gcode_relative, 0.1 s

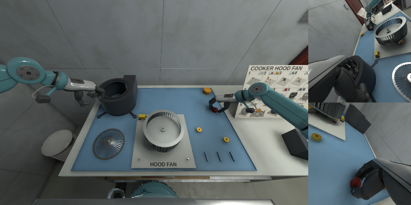R 547 -382 826, 0 0 -100, 62 78 0, 30, tips 15 24 124, 24 70 125, 6 68 125. L 473 274 976, 0 1 -100, -63 78 1, 21, tips 17 -22 106, 17 -72 108, 6 -43 74. Base. Head 0 49. Camera 157 0 1332, 66 0 -75, 0 -100 0

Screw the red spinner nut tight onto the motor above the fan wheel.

T1 G91 G1 X0.0 Y0.0 Z-0.7 A0.0 B0.0 C0.0 S23.0
T1 M100 (thumb) 0.0 1.7 0.0
T1 M100 (index) 0.0 -1.2 0.0
T1 M100 (middle) 0.0 -1.5 0.0
T2 G91 G1 X0.0 Y0.0 Z0.0 A0.0 B0.0 C0.0 S20.5
